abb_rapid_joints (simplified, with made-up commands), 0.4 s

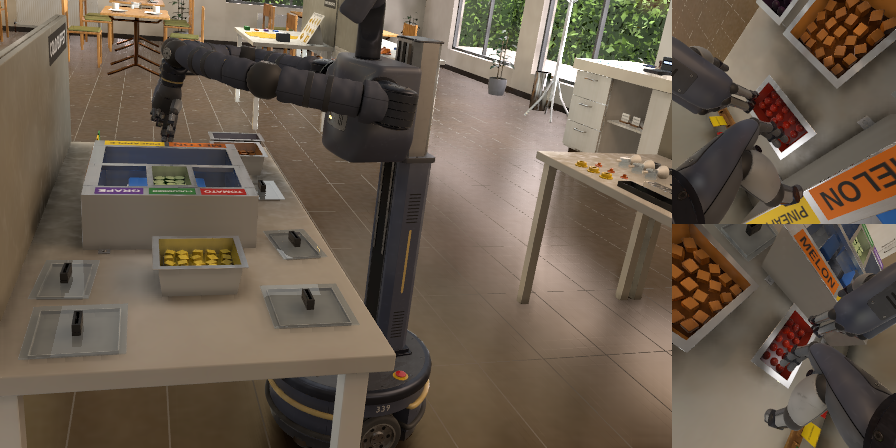R joints 92 61 -84 94 97 -80 -52, 540 -335 103, 12 -39 -91, 16 91 -37, 68, tips 15 5 124, 24 88 126, 6 88 125, -10 40 66, -21 39 59. L joints 97 -20 -90 41 92 -84 -41, 565 -153 116, 23 50 -84, 8 85 53, 67, tips 15 -6 124, 24 -88 125, 6 -88 126, -10 -40 66, -21 -39 59. Torso joints 595. Base. Camera 907 1735 576, -40 -85 -34, -92 39 9
T_ROB_R: MoveAbsJ [91.6,61.3,-84.2,94.2,96.8,-80.4,-52.4], v10, fine, tool0;
T_ROB_R: g_MoveTo 68.0;
T_ROB_R: Set_thumb [15.0,5.3,124.3];
T_ROB_R: Set_index [23.7,88.1,125.6];
T_ROB_R: Set_middle [6.4,88.4,125.0];
T_ROB_R: Set_ring [-10.0,40.1,65.7];
T_ROB_R: Set_little [-21.4,39.2,59.1];
T_ROB_L: MoveAbsJ [97.0,-19.6,-89.5,40.7,91.9,-84.2,-40.6], v10, fine, tool0;
T_ROB_L: g_MoveTo 67.1;
T_ROB_L: Set_thumb [14.8,-5.6,123.9];
T_ROB_L: Set_index [23.8,-87.8,125.5];
T_ROB_L: Set_middle [6.1,-87.6,125.7];
T_ROB_L: Set_ring [-10.3,-40.2,66.3];
T_ROB_L: Set_little [-21.4,-38.9,59.1];
Set_torso [594.6];
Set_base [0.0,0.0,0.0];

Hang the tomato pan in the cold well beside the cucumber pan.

T_ROB_R: MoveAbsJ [91.6,61.2,-84.2,94.2,96.7,-80.5,-52.3], v10, fine, tool0;
T_ROB_R: g_MoveTo 68.2;
T_ROB_R: Set_thumb [15.1,5.8,124.3];
T_ROB_R: Set_index [23.7,88.3,125.6];
T_ROB_R: Set_middle [6.4,88.6,125.0];
T_ROB_R: Set_ring [-10.1,39.5,65.4];
T_ROB_R: Set_little [-21.5,38.5,59.6];
T_ROB_L: MoveAbsJ [96.2,-19.2,-89.7,41.4,91.4,-83.4,-40.4], v20, fine, tool0;
T_ROB_L: Set_thumb [14.9,-5.6,123.9];
T_ROB_L: Set_index [23.9,-87.9,125.5];
T_ROB_L: Set_middle [6.1,-87.3,125.8];
T_ROB_L: Set_ring [-10.3,-40.1,66.3];
T_ROB_L: Set_little [-21.0,-39.0,59.2];
